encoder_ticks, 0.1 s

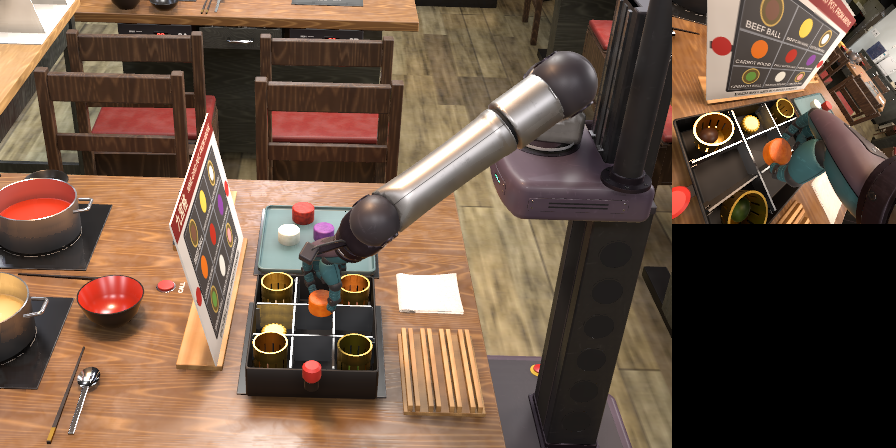R joints -78 65 -47 75 7 61 101, 482 355 132, 0 -1 -100, 58 -81 0, 24, tips 15 19 124, 15 73 125, 7 44 69, -10 41 62, -22 39 56. Torso joints 700. Base. Camera 473 1589 1060, -1 -84 -54, -100 -1 3
1158,2791,1516,2899,2123,2738,3194,24,15,19,124,15,73,125,7,44,69,-10,41,62,-22,39,56,700,0,0,2048

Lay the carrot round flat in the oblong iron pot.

1195,2866,1537,2728,2136,2825,3226,9,15,23,124,15,69,124,7,44,69,-10,41,62,-21,39,57,700,0,0,2048
